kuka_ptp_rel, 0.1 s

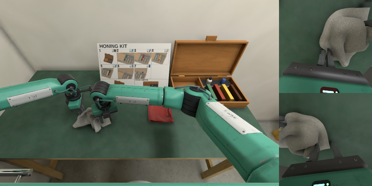R joints 66 -3 -88 82 -113 87 63, 483 171 827, -3 6 -100, 37 -93 -7, 42. L joints 72 57 -93 102 -99 76 -32, 533 318 816, -9 -3 -100, -98 -19 9, 7. Torso joints 645. Base. Head 0 48. Camera 133 2 1433, 66 0 -75, 0 -100 0

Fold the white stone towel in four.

R: PTP_REL {A1 -0.16, A2 0.27, A3 -0.15, A4 0.40, A5 -0.39, A6 -0.43, A7 -0.10}
L: GRIP(7.7)
